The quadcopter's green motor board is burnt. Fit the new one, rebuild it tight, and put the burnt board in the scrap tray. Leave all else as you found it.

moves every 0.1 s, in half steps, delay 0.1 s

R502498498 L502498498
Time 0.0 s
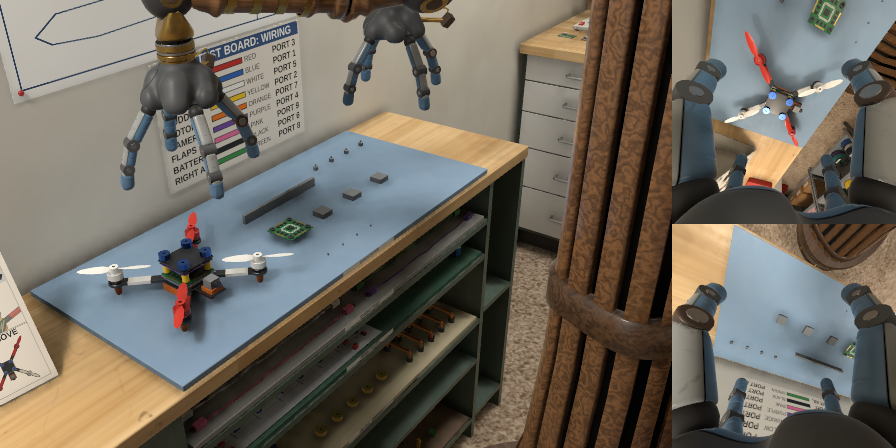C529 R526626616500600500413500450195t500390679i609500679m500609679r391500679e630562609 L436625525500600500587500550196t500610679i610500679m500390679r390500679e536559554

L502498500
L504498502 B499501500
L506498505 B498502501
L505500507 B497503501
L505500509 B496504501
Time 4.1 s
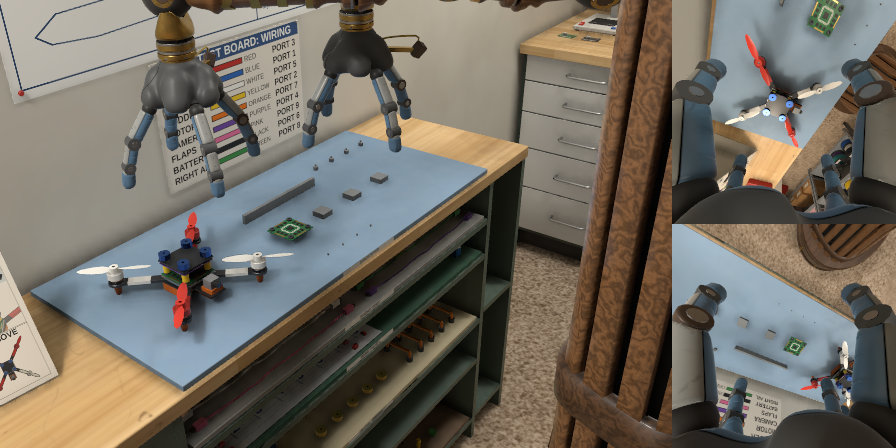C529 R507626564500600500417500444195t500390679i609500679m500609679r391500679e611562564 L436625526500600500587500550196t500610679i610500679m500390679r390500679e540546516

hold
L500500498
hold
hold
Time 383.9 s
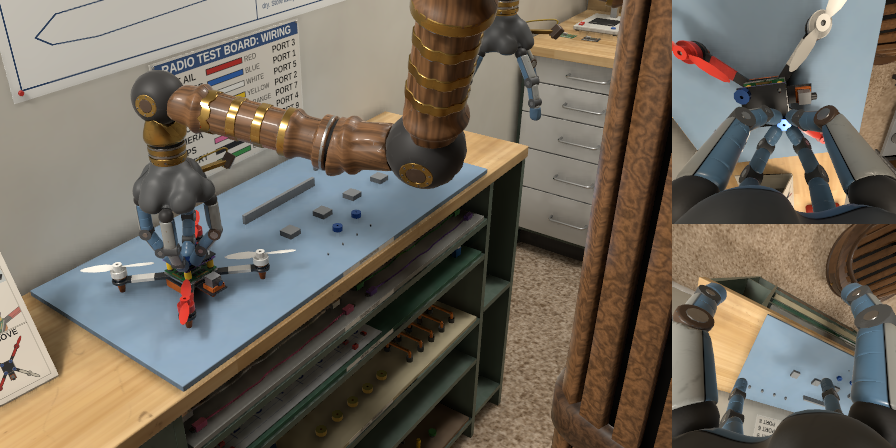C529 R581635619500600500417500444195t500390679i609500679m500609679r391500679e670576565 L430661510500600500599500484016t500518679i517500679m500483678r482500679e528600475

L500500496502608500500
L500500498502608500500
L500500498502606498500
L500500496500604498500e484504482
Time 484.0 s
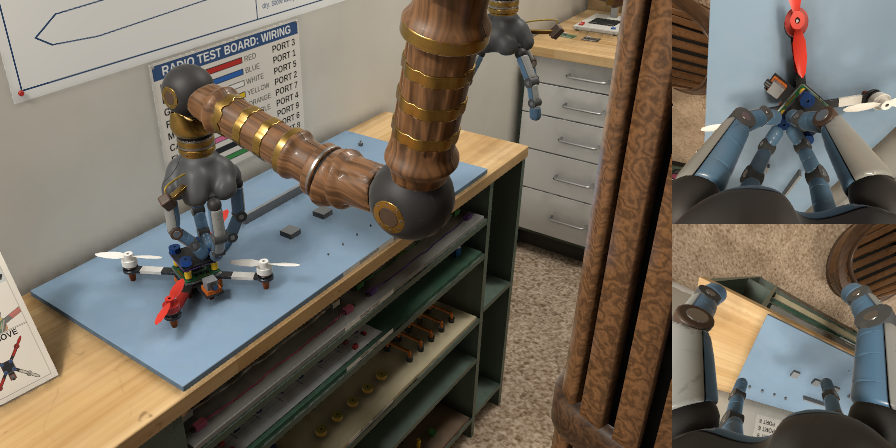C529 R581635619500600500417500444195t500390679i609500679m500609679r391500679e670576565 L441661517500600500404500472015t500517679i517499679m498483679r483502679e521607452

L502500498502596500500
L504500498502594500500t500492496i490502495m503511495r510497495
L504500496500566500500t500497498i496501498m501505498r504499498
L502498496500530500500t500501500i500501500m501500500r500499500
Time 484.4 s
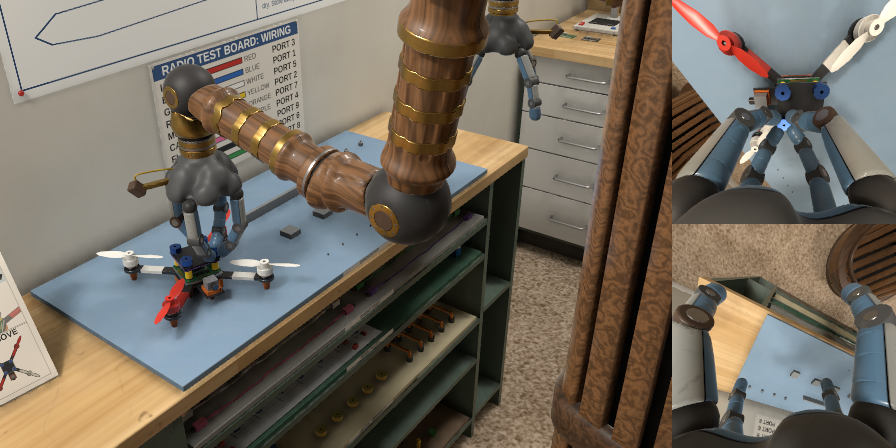C529 R581635619500600500417500444195t500390679i609500679m500609679r391500679e670576565 L441661517500600500406500534015t500517679i517498679m497482679r482502679e520607451

L500498498500510500500i501500500m501499500r499500500
L498500498t500502500i502500500m500498500r499500500
Lt500502499i502500499m500498499r498500499
Lt500505500i505501500m501496499r495500500
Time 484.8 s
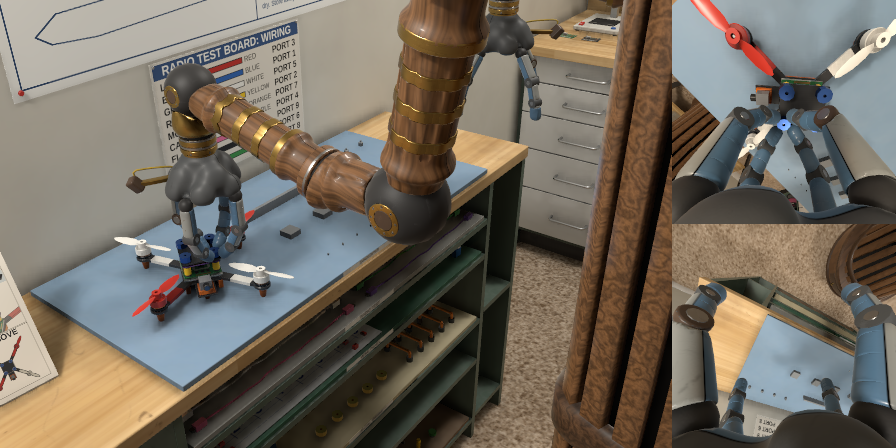C529 R581635619500600500417500444195t500390679i609500679m500609679r391500679e670576565 L441661517500600500408500539019t500519679i519498679m497480680r481502679e520607451

Lt500506500i507501500m502493499r493499500
Li505501500m502495500r495499500
Li503501500
L500498498
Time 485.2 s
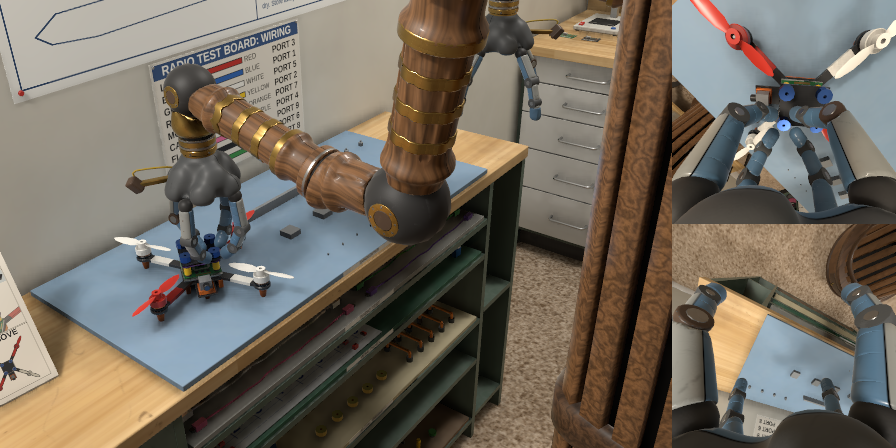C529 R581635619500600500417500444195t500390679i609500679m500609679r391500679e670576565 L441661517500600500408500538031t500525679i525499679m499475679r475501679e520607451

L500496498r500499500
L500490496
L500482496
L496476500502498500500e500494522
L481472508502490500500
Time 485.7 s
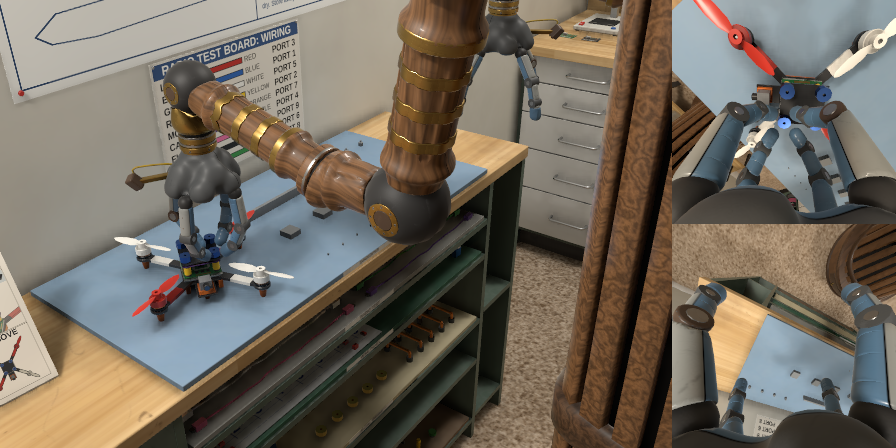C529 R581635619500600500417500444195t500390679i609500679m500609679r391500679e670576565 L441659517500600500408500538031t500525679i525500679m499475679r475500679e520607451

L466478515500480500500
L452490520498468500500
L450498523498460500500
L454500522500458500500
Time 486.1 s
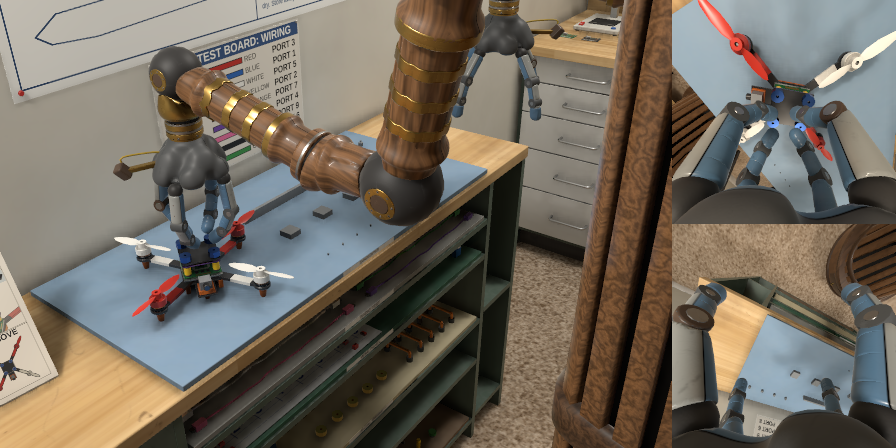C529 R581635619500600500417500444195t500390679i609500679m500609679r391500679e670576565 L435655521500600500403500524031t500525679i525500679m499475679r475500679e518604461

L462500515500462502500
L475500508500474502500
L488498503502486502500
L494498499
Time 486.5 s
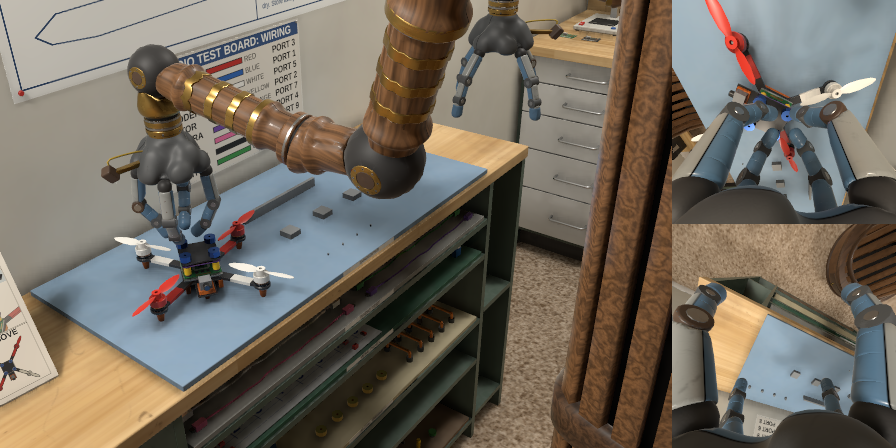C529 R581635619500600500417500444195t500390679i609500679m500609679r391500679e670576565 L427655525501600500400501498031t500525679i525500679m499475679r475500679e514600470

hold
L500500498500500500500
hold
hold
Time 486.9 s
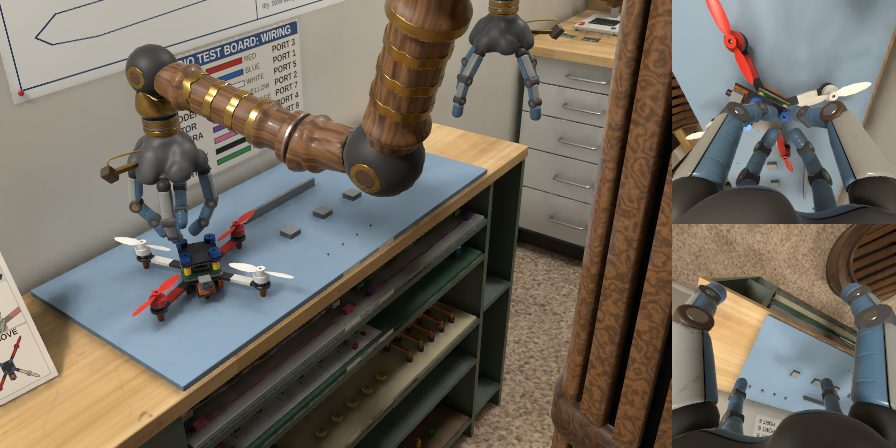C529 R581635619500600500417500444195t500390679i609500679m500609679r391500679e670576565 L426655525500600500400500495031t500525679i525500679m499475679r475500679e514600471

L500506498
L500512498
L500518496
L500520496t500497500i497500500m501503500r502500500
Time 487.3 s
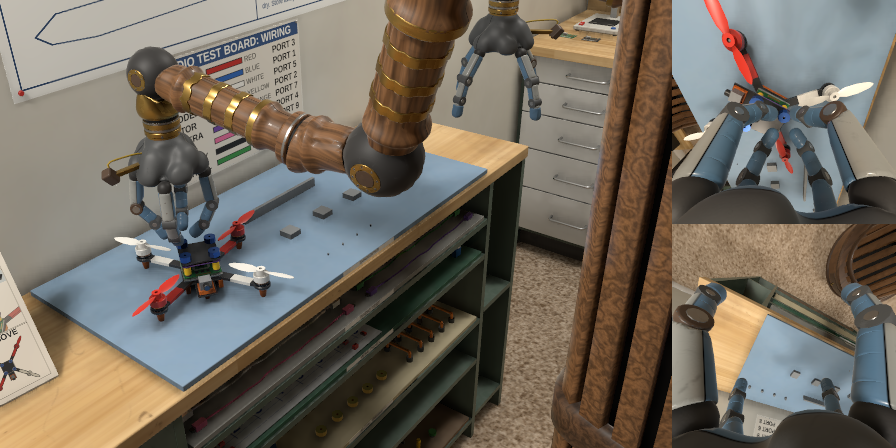C529 R581635619500600500417500444195t500390679i609500679m500609679r391500679e670576565 L426657526500600500400500495031t500525679i525500679m499475679r475500679e514600470

L500518498t500494500i495500500m501505500r504500500
L500514498r504500500
Lt500494500i495500500m500505500r505500500
Lt500494500i495500500m500505500r505500500
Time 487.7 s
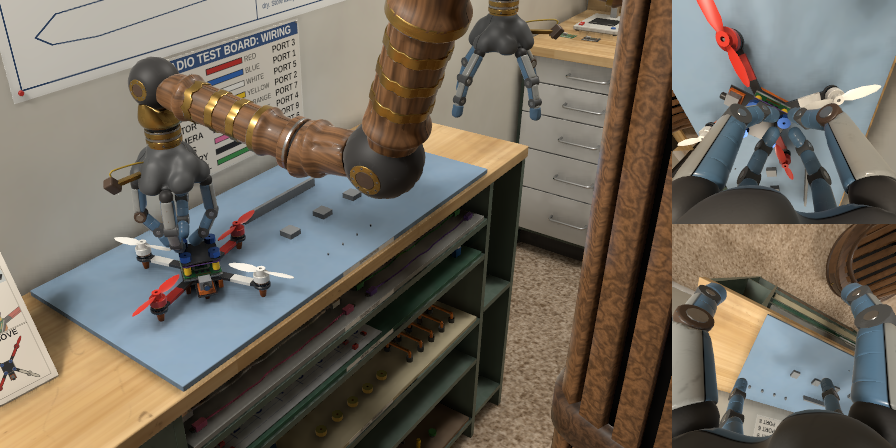C529 R581635619500600500417500444195t500390679i609500679m500609679r391500679e670576565 L426661525500600500400500495023t500520679i522500679m500478679r477500679e514601470

Lt500499499i495500500m500505500r505500500
L500500498i494500500m500506500r505500500
Lt500495498i496500498m500504498r503500498
Lt500491497i492500495m500507495r507500496
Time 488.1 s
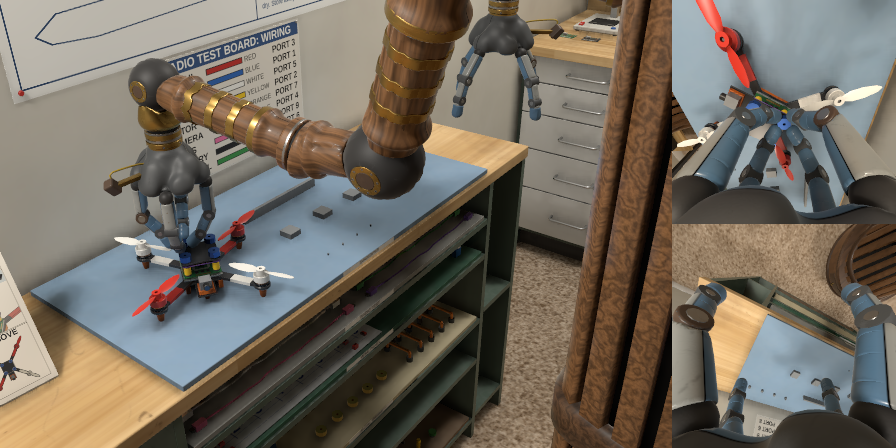C529 R581635619500600500417500444195t500390679i609500679m500609679r391500679e670576565 L426661525500600500400500495018t500519679i518500680m500482680r481500680e514601469

Lt500488495i488500492m499511492r511500493
Lt500490496i489500494m499510494r510501495
L500500498500506500500t500490495i488500493m499512493r511501494
L500498498500536500500
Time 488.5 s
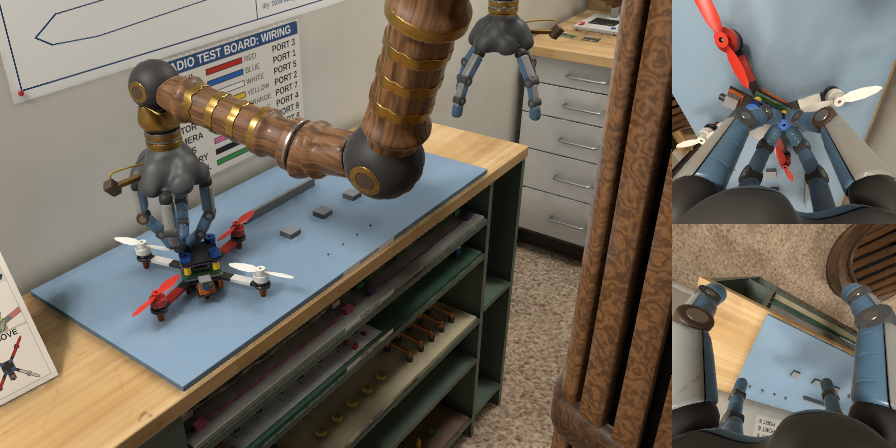C529 R581635619500600500417500444195t500390679i609500679m500609679r391500679e670576565 L426661525500600500400500496015t500517680i517500679m500482679r482499678e514601469

L502500498500562500500t500493496i491500495m500509495r508501496e494500499
L502498498500548500500t500498499i497501499m501503499r503500499
L500496498500522500500t500501500i501502500m502499500r499498500
Lt500501500i502502500m503498500r499497500
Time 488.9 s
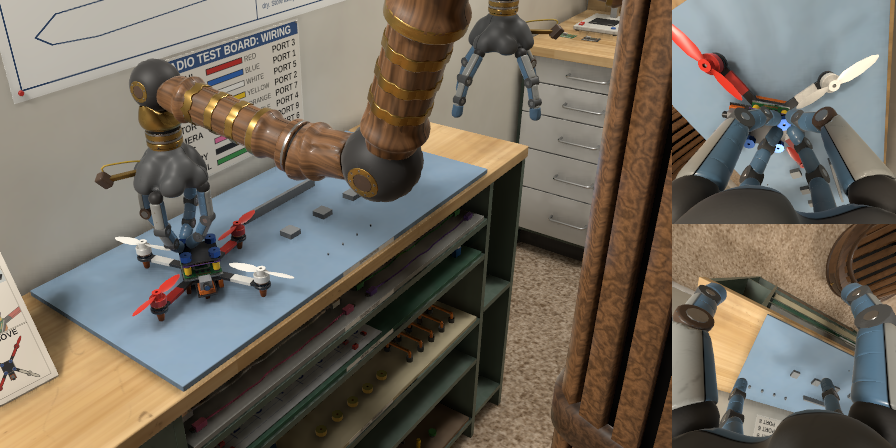C529 R581635619500600500417500444195t500390679i609500679m500609679r391500679e670576565 L426661526500600500404500529016t500517680i517498679m498482679r482502679e513601468

Lt500502500i503502500m502498500r498498500
Lt500502500i503501500m501498500r498499500
Lt500507500i506500500m500494500r494500500
Lt500507499r494500500
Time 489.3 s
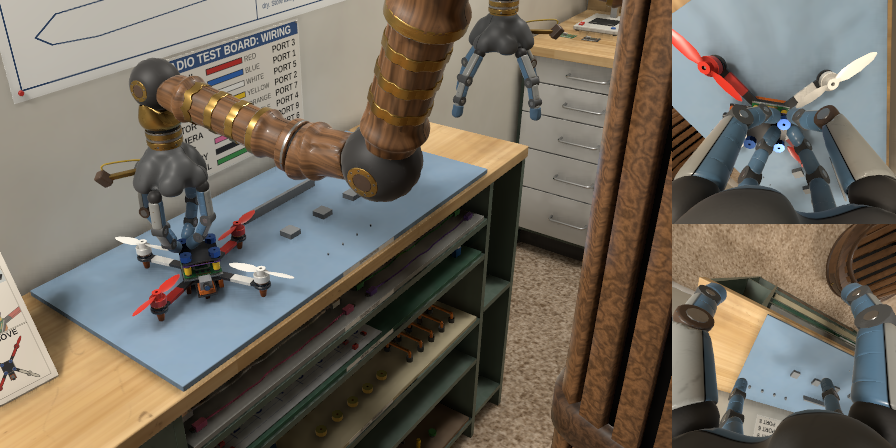C529 R581635619500600500417500444195t500390679i609500679m500609679r391500679e670576565 L426661526500600500404500530023t500521680i521500679m500479679r479500679e513601468

Lt500505499i504500500m500496500r496500500
hold
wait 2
L500498496
L500496496
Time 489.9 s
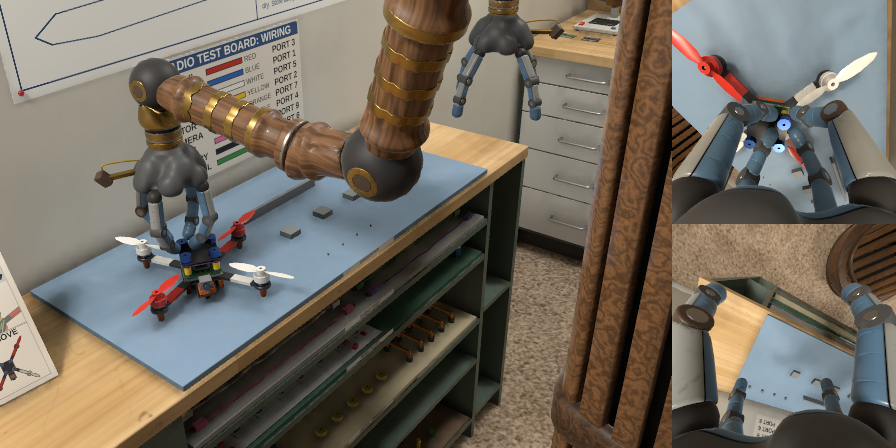C529 R581635619500600500417500444195t500390679i609500679m500609679r391500679e670576565 L426661525500600500404500530032t500526679i525500679m500475679r475500679e513601468

L500494498
L500492498
L500492498
L500492496
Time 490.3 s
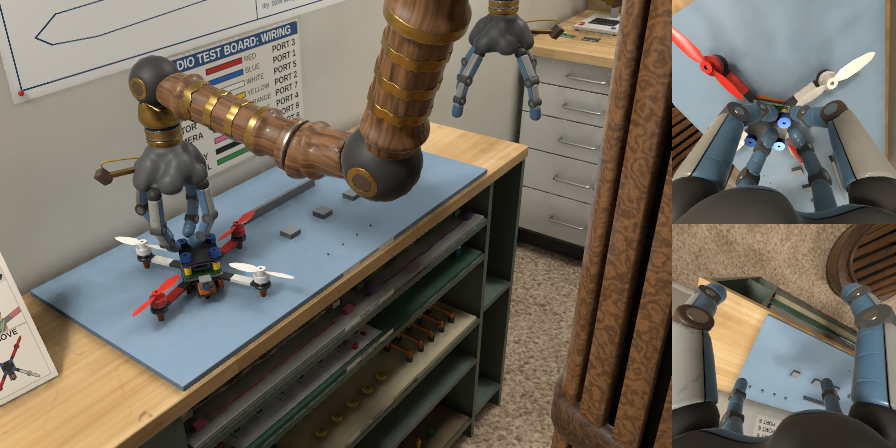C529 R581635619500600500417500444195t500390679i609500679m500609679r391500679e670576565 L426660525500600500404500530032t500526679i525500679m500475679r475500679e513601468

L498492498
L498490498
L500490498502498500500t500505500i506500500m500495500r494500500
L500490496502494500500t500510500i511500500m500489500r489500500
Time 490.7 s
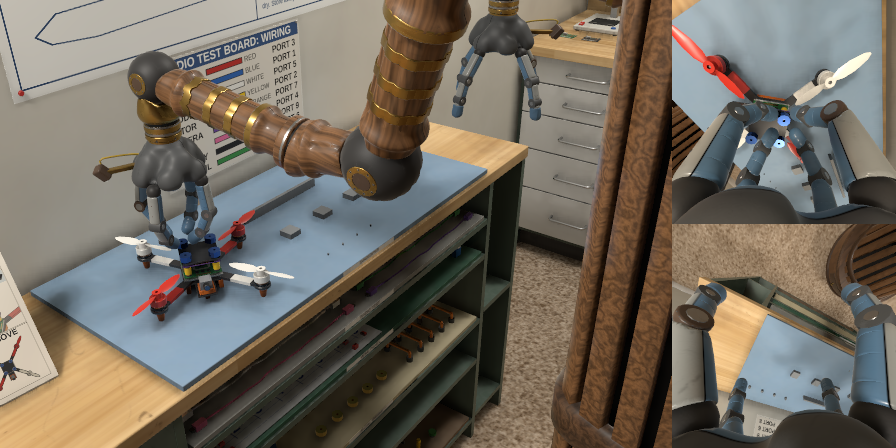C529 R581635619500600500417500444195t500390679i609500679m500609679r391500679e670576565 L426658526500600500404500529032t500526679i525500679m500475679r475500679e513601469

L502492496500484498500t500515500i516500500m500484500r484500500
L502490496500468498500t500517500i518500500m500482500r482500500
L503490494500450500500t500515500i517500500m500483500r483500500
L505492492500434500500t500510500
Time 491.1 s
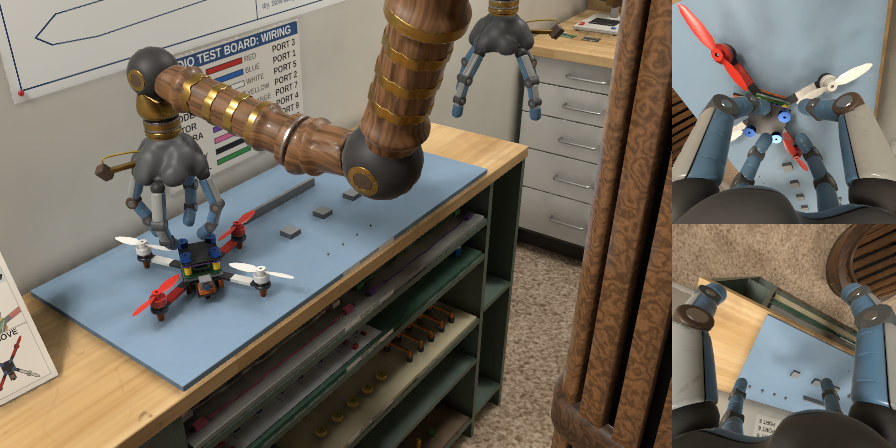C529 R581635619500600500417500444195t500390679i609500679m500609679r391500679e670576565 L426656525500600501400500505072t500546679i545500678m500455679r455500679e514601469

L509494493500420500500m500494500e514494519
L511496493498408500500e518492524
L513498493498402498500e518492522
L513500491500400498500e518494520
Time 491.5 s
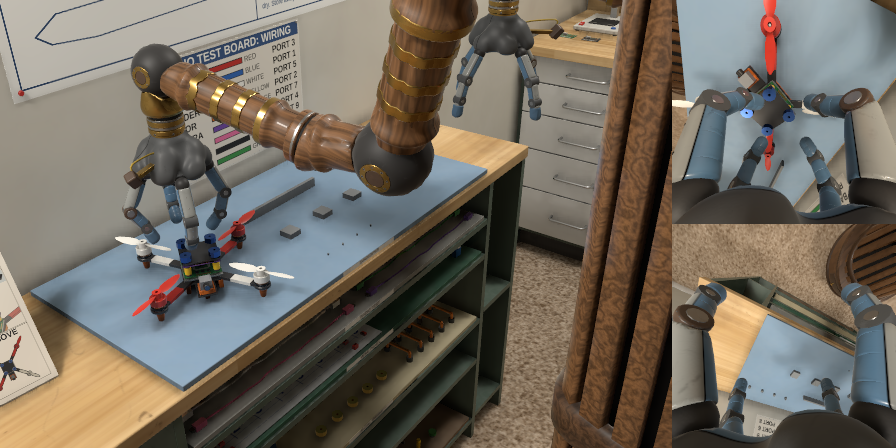C529 R581635619500600500417500444195t500390679i609500679m500609679r391500679e670576565 L428655524500600500414500450082t500551679i551500679m500449679r449500679e517600471

L513500491500398500500e522494520
L513502491498398500500e522492522
L513502491498402498500e522490524
L513502491500412498500e522490524
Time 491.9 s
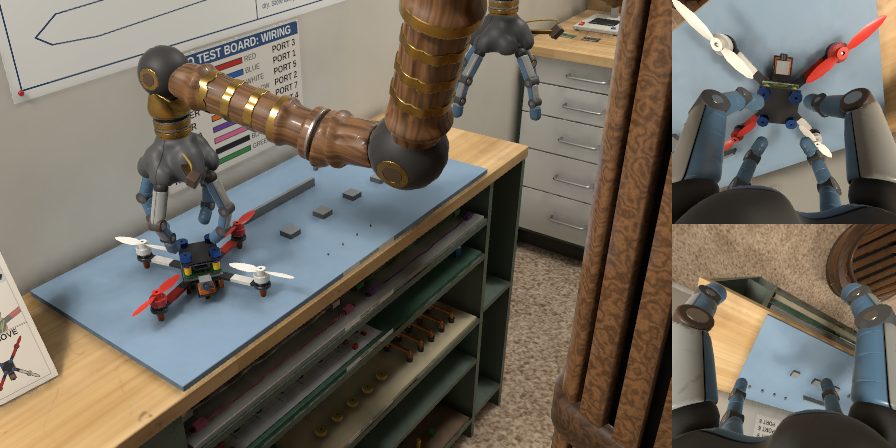C529 R581635619500600500417500444195t500390679i609500679m500609679r391500679e670576565 L431656523500600500482500402082t500551679i551500679m500449679r449500679e523599475

L511500491500426500500e520490524
L509500493500444500500
L507500493498462500500
L505500494498480498500
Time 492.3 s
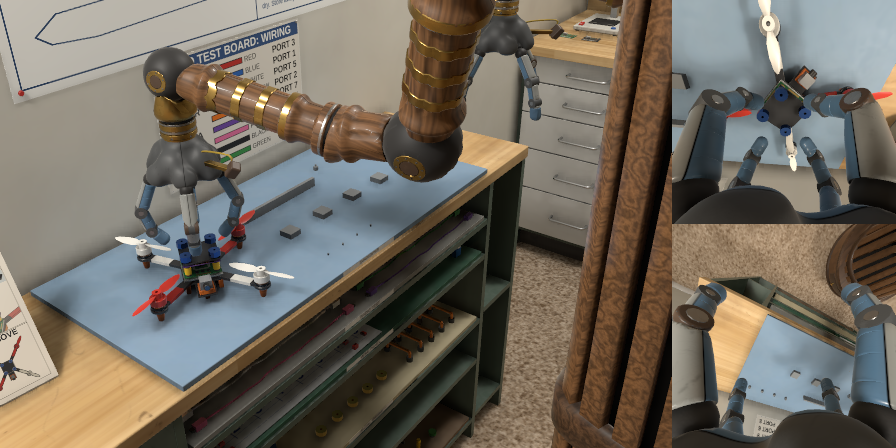C529 R581635619500600500417500444195t500390679i609500679m500609679r391500679e670576565 L433656522500600501524501403082t500551679i551500679m500449679r449500679e527598477

L502500496500492498500
L500500496500496500500
hold
hold
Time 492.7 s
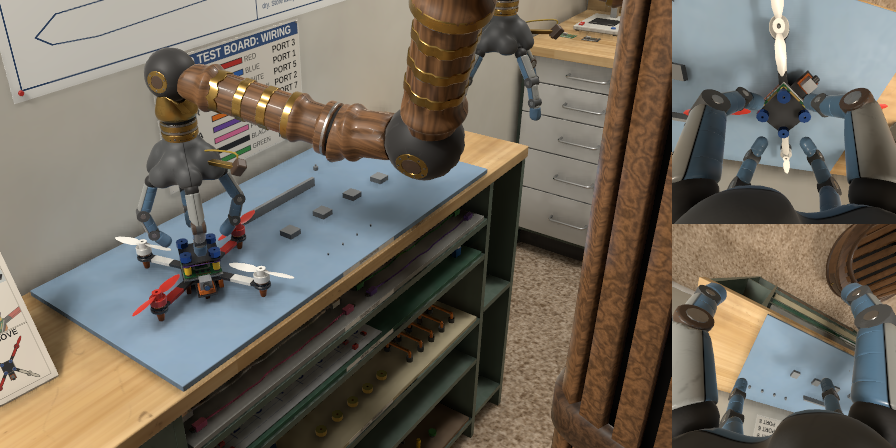C529 R581635619500600500417500444195t500390679i609500679m500609679r391500679e670576565 L434656521500600500531500405082t500551679i551500679m500449679r449500679e528598478

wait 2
L498508498
L498520498
L500528498
L502532498
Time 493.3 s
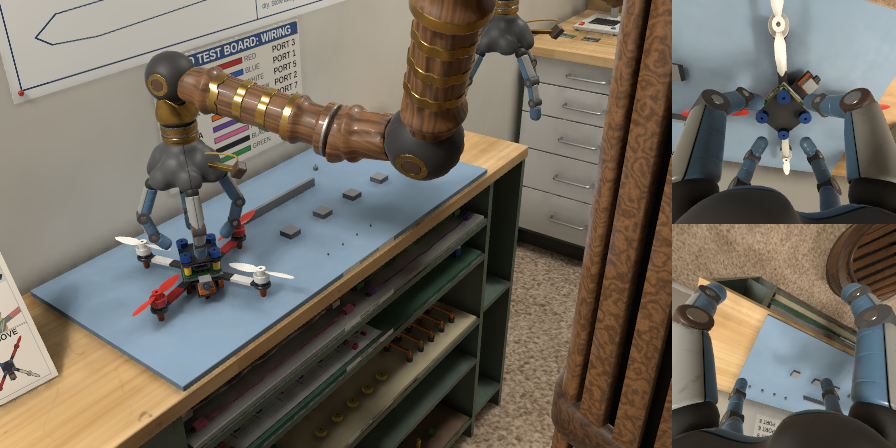C529 R581635619500600500417500444195t500390679i609500679m500609679r391500679e670576565 L434658521500600500531500405082t500551679i551500679m500449679r449500679e528598478

L500528498
L500522496
L500512496
hold
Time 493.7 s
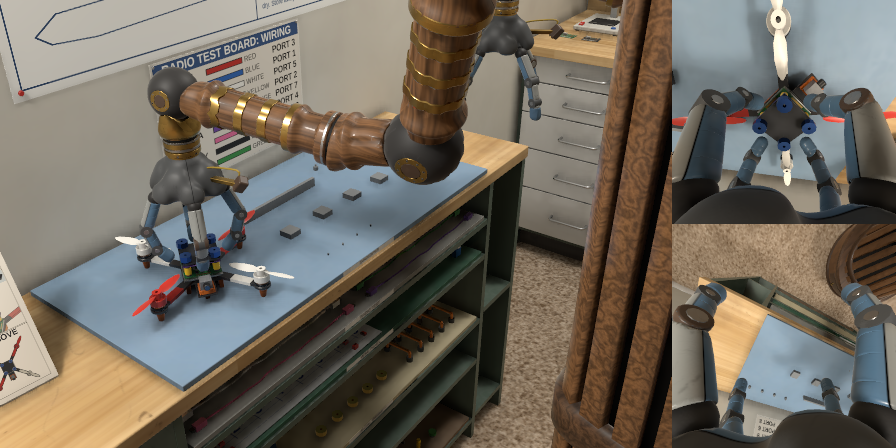C529 R581635619500600500417500444195t500390679i609500679m500609679r391500679e670576565 L434665522500600500531500405082t500551679i551500679m500449679r449500679e528599476

hold
Lt500497500i498500500m500502500r502500500
Lt500491500i492500500m500508500r508500500
Lt500488500i489500500m500512500r511500500
Lt500490500i489500500m500511500r511500500
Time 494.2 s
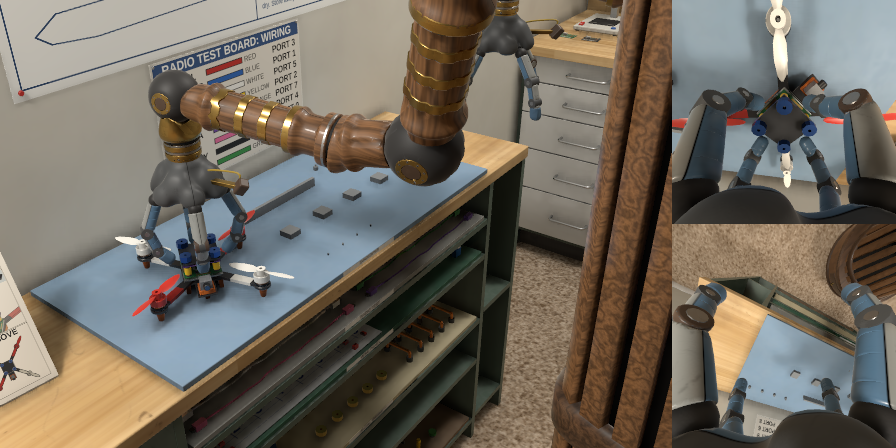C529 R581635619500600500417500444195t500390679i609500679m500609679r391500679e670576565 L434665522500600500531500405072t500545679i547500679m500453679r453500679e528599476

Li495500500m500505500r505500500
Lt500498499i499500499r501500499
Lt500495498i494500498m500508497r506500498
Lt500491496i490500496m500512495r511500496
Lt500490496i488500496m500513495r512500496
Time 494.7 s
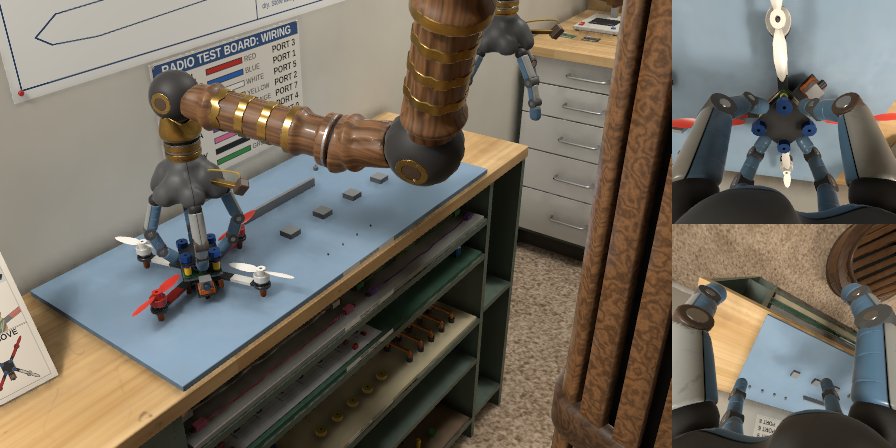C529 R581635619500600500417500444195t500390679i609500679m500609679r391500679e670576565 L434665522500600500531500405064t500541679i542500679m500458679r458500679e528599476

Lm500513496r512500496
Lt500494498i493500498m500509497r508500497
Lt500496499i497500499m500505499r505500499
hold
Lm500506498
hold
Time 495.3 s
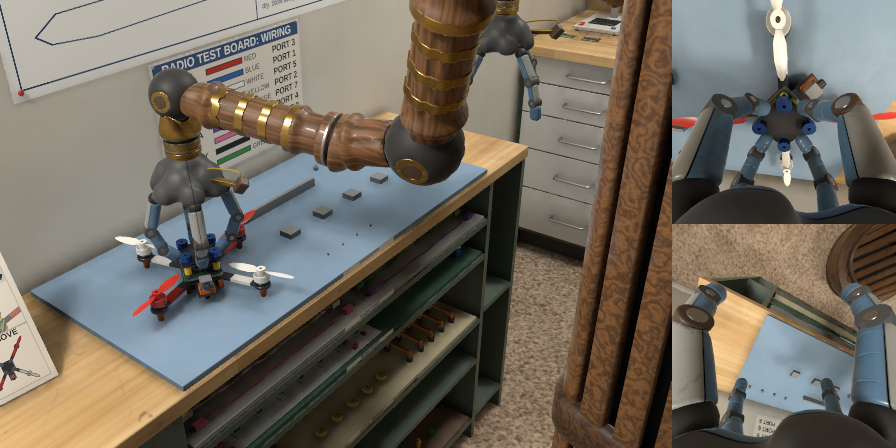C529 R581635619500600500417500444195t500390679i609500679m500609679r391500679e670576565 L434664522500600500531500405062t500540679i540500678m500459678r459499679e528599476

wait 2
L498506496500496500500
L496506496500492500500
L497506494500488500500
L495506491500484500500e501492516
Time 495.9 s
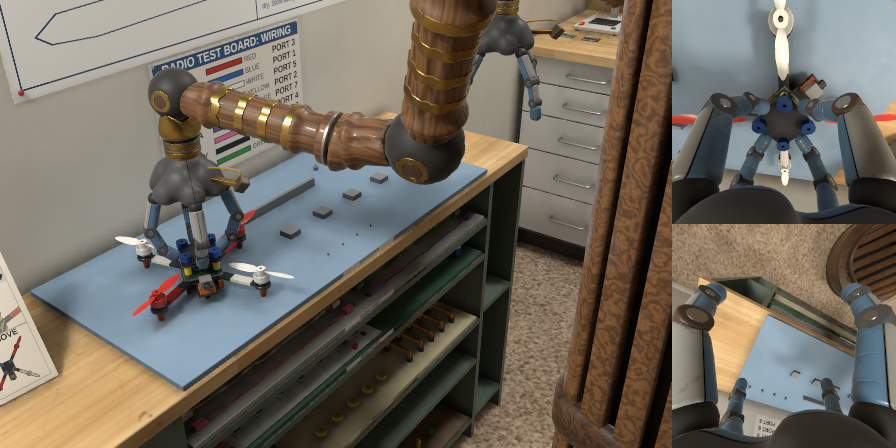C529 R581635619500600500417500444195t500390679i609500679m500609679r391500679e670576565 L434664521500600500536500407062t500540679i541500678m502459678r460498679e528599477

L493506491500482500500i493499499m497508498r506502498
L493506489500478500500
L491508487500476500500i492496498m495509497r504504498
L489508487500474500500
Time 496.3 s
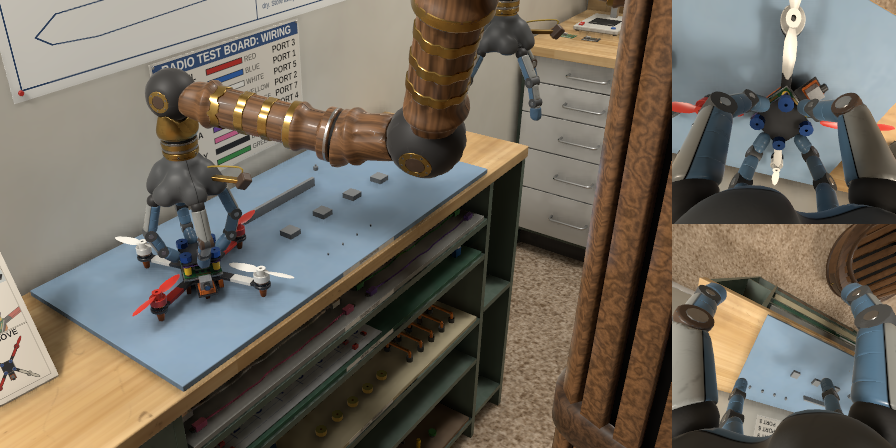C529 R582635619500600500417500444195t500390679i609500679m500609679r391500679e670576565 L433664521501600501547500412062t500540679i544503679m503458679r462498678e528598479

L487508485498472500500t500495498i490492497m494509497r502503499
L487508485498470502500
L486510483498470502500
L487510485498472502500
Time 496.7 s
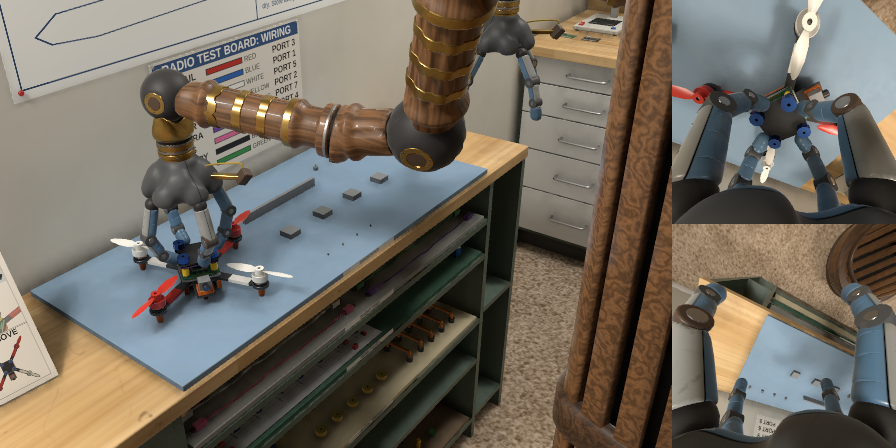C529 R581635619500600500417500444195t500390679i609500679m500609679r391500679e670576565 L432663520501600502564501423061t500538678i544503679m505458678r463499677e528596482

L488512483496472502500i490497498m495509498r503501500
L486512481496472502500
L488512483498474502500e501492514
L490512483498478502500e503494512
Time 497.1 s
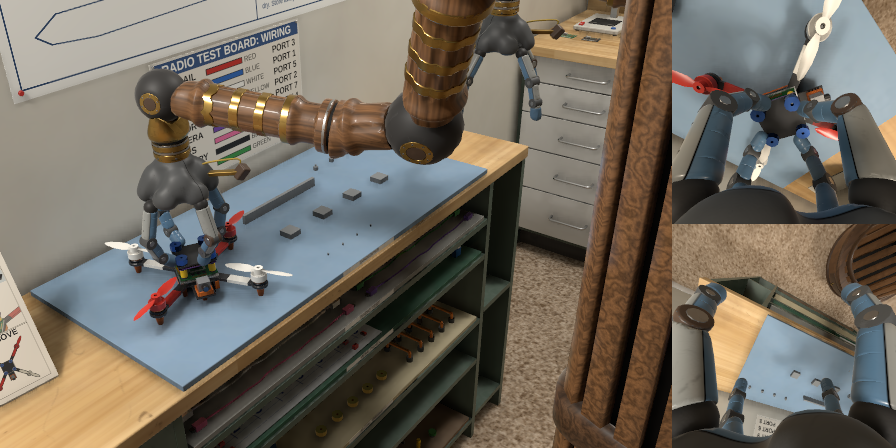C529 R582635619500600500417500444195t500390679i609500679m500609679r391500679e670576565 L431663519502600502574500433060t500537678i544506678m509458678r463497677e528595484

L490514483496480504500t500496499i489494498m491509498r503503499e501496508
L493512487496484504500t500495499i488494497m491511497r505503498
L493514487498488504500i487496497m492511497
Lt500499499i492496498m493506498r500503499
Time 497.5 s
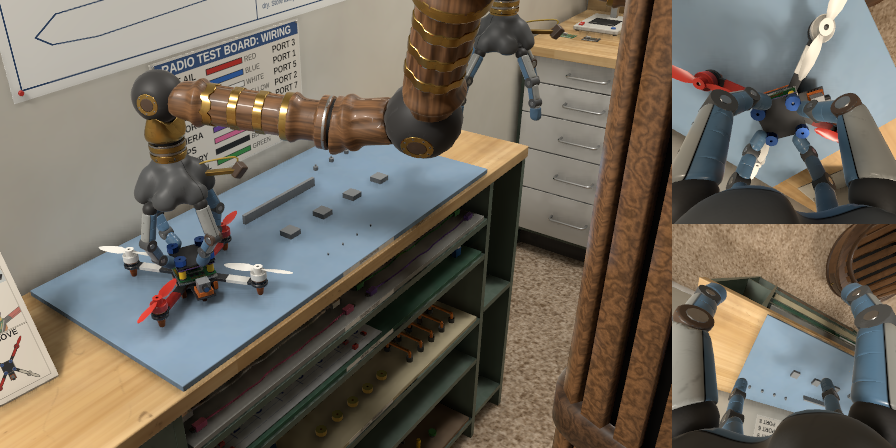C529 R581635619500600500417500444195t500390679i609500679m500609679r391500679e670576565 L430663518502600501580499440059t500537678i544507678m510459678r464497677e528594486

Lt500507501i500496500m492498500r492503501
Lt500512501i505496500m492492501r487503502
Lt500512502i506495501m492491501r487503502
Lt500510501i507494502m491492501
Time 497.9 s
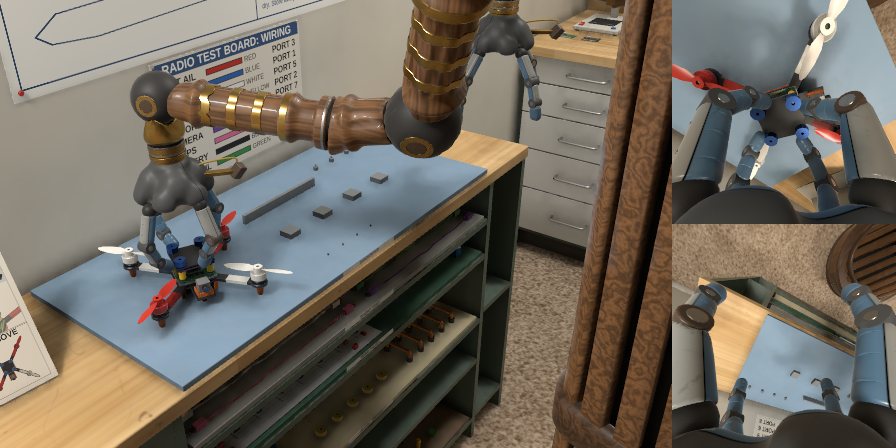C529 R581635619500600500417500444195t500390679i609500679m500609679r391500679e670576565 L430663517502600502581500441072t500545678i545508677m508454679r455499678e528594486

Lt500503500i507493503m493496500
Li506492503m493498500r499500500
Lt500499500i506491504m494500500
Lt500499500i506490504
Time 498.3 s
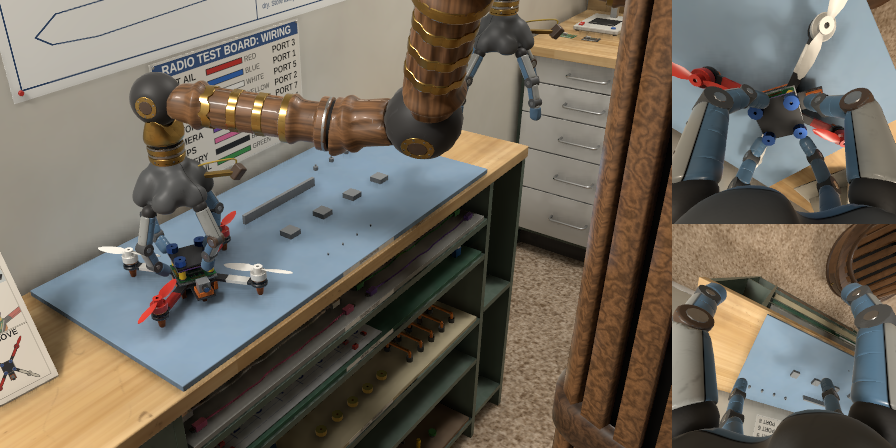C529 R581635619500600500417500444195t500390679i609500679m500609679r391500679e670576565 L429663517502600502581500442084t500551679i548507677m499447679r450500679e528594486

Li507489504m497502499
L496510496i507488504m498503499
Li501488501m499505499
L498500496498498502500i496491499m500505499
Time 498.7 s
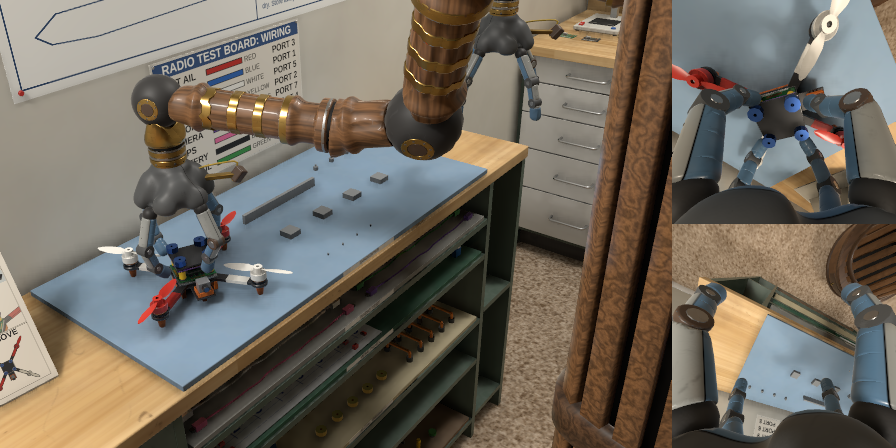C529 R581635619500600500417500444195t500390679i609500679m500609679r391500679e670576565 L429665517501600501581500442083t500550679i559497682m496447679r450500679e528594485

Li492501498m503503500
Li491503497m504503500
Li491504497
Li491504497
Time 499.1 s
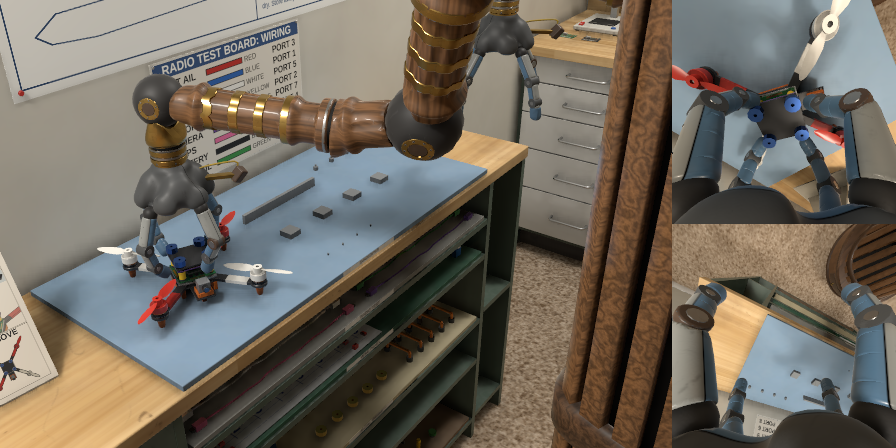C529 R581635619500600500417500444195t500390679i609500679m500609679r391500679e670576565 L429665517500600500582500442081t500550679i553498680m500450679r450500679e528594485

Li492503498m501501500
hold
Li493501499
hold
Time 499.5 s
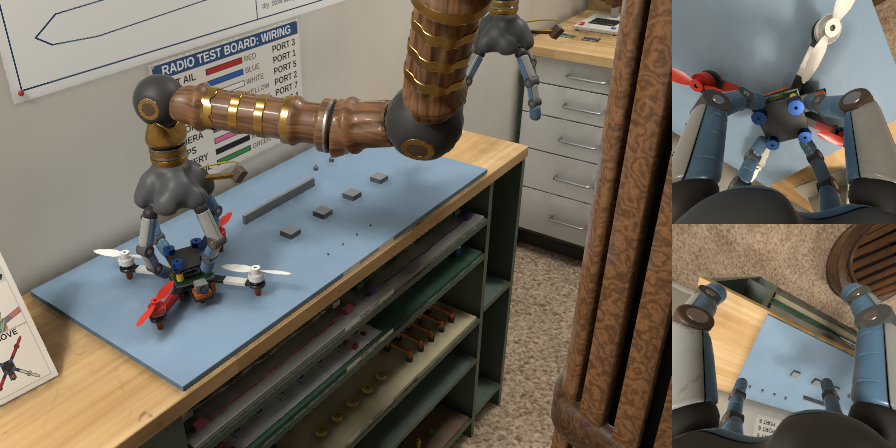C529 R581635619500600500417500444195t500390679i609500679m500609679r391500679e670576565 L429665517500600500582500442080t500550679i550501679m501451679r450500679e529594485

L500498496500502500500t500504500i499500499m499495500r496500500
L500500498500508500500t500505500i502500499r495500500
L502500500500514500500i503500499
L504500500502518500500i504499500m500498500
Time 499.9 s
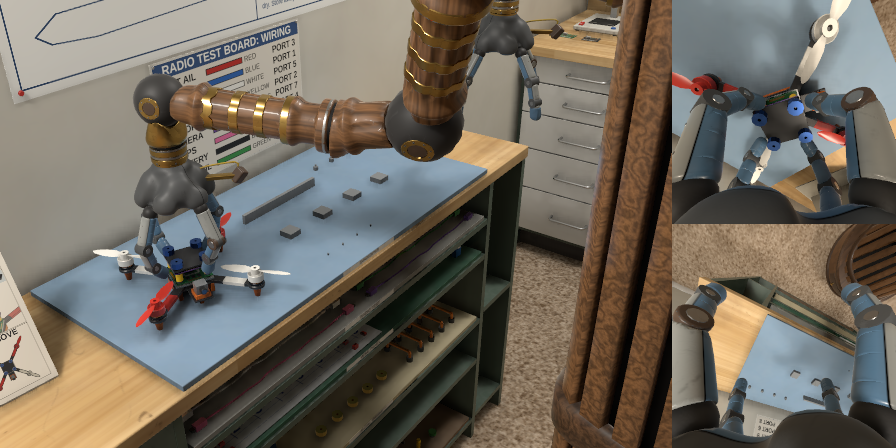C529 R581635619500600500417500444195t500390679i609500679m500609679r391500679e670576565 L429665517500600500579500439088t500554679i550501678m500447679r446500679e528594485

L504500500502520500500i504499501
L504500500500518500500i503499501
L504498500500514500500
L502494500
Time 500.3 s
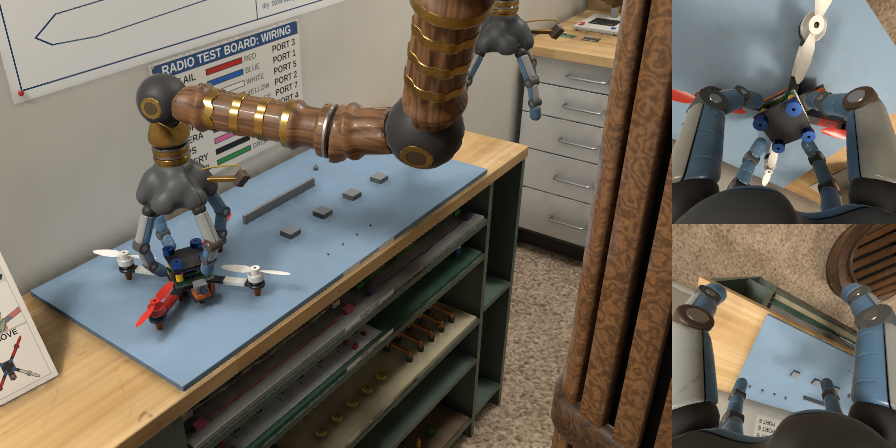C529 R581635619500600500417500444195t500390679i609500679m500609679r391500679e670576565 L430665518500600500570500429090t500555679i554500679m500446679r445500679e528596482

L500486498
L500476496
L500464496
L500452496e498488520
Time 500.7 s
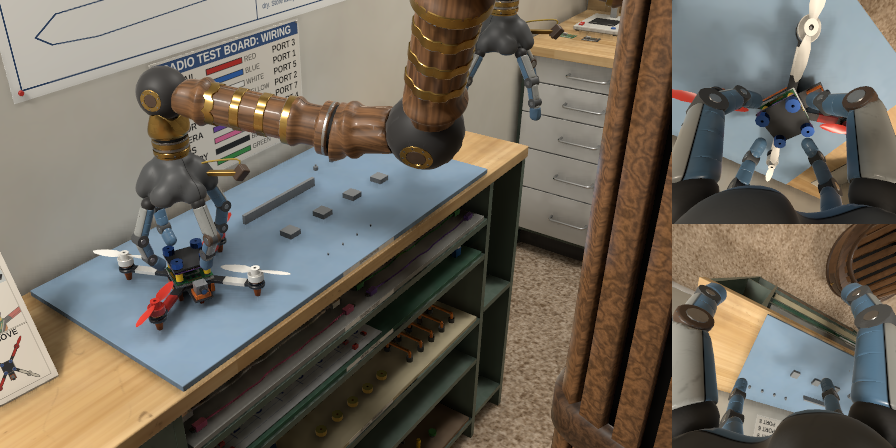C529 R581635619500600500417500444195t500390679i609500679m500609679r391500679e670576565 L430661518500600500569500428090t500555679i554500679m500446679r445500679e529596482

L503440490e500488520
L510432477e503494508
L520430460e508502497
L527436442
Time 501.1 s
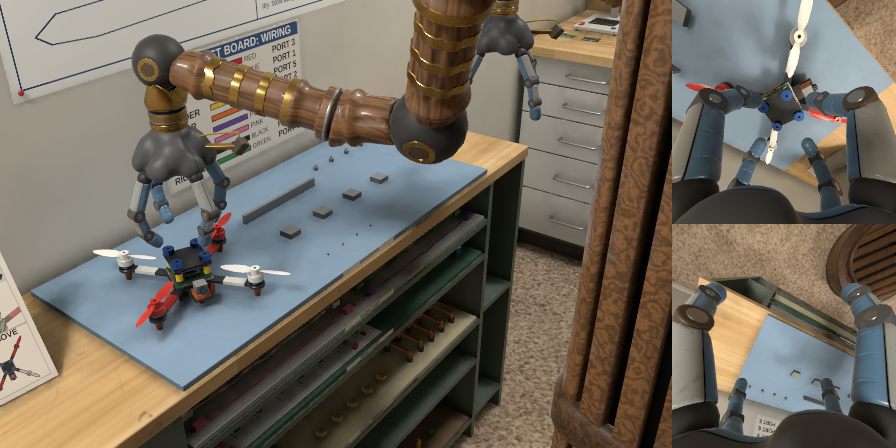C529 R581635619500600500417500444195t500390679i609500679m500609679r391500679e670576565 L433645513499600501569501428090t500555679i554500679m500446679r445500679e531595483

L532442433e518510482
L533446431e527492513
L532452437e532476541
L529462448e528472545
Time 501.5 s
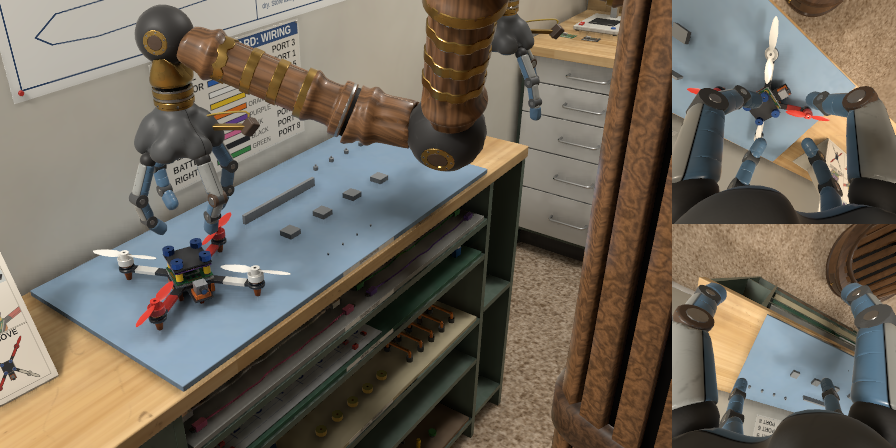C529 R581634618500600500417500444195t500390679i609500679m500609679r391500679e670576565 L439634501499600501569502428090t500555679i554500679m500446679r445500679e536596481

L522470460e517476538
L513480471e507480529
L506490480e502486522
L501496488498500498500e499492512
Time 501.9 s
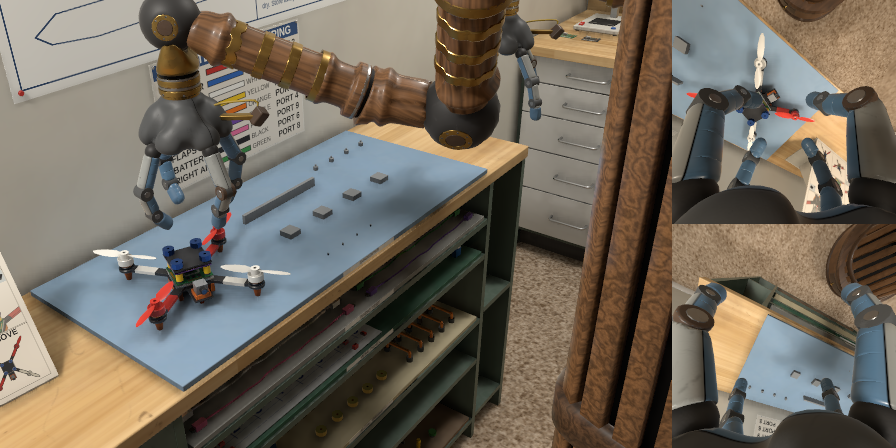C529 R581635619500600500417500444195t500390679i609500679m500609679r391500679e670576565 L443628494500600501569501428090t500555679i554500679m500446679r445500679e541592488

L501500494e497494508
Le501490514
hold
Le501492512
